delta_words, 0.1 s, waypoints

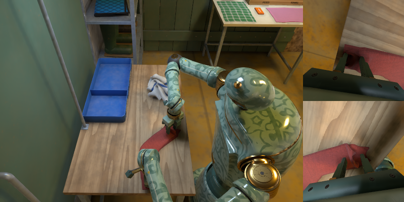R 115 973 710, -2 100 -1, 77 2 63, 41. L -5 977 424, 0 100 2, -11 -2 99, 36. Base. Camera 1796, 0 72 69, 100 -1 0

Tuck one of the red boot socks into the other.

R right 6 away 6 tipnear 1 tipleft 1 open 16 L right 1 near 7 tipnear 1 open 10 B500500500
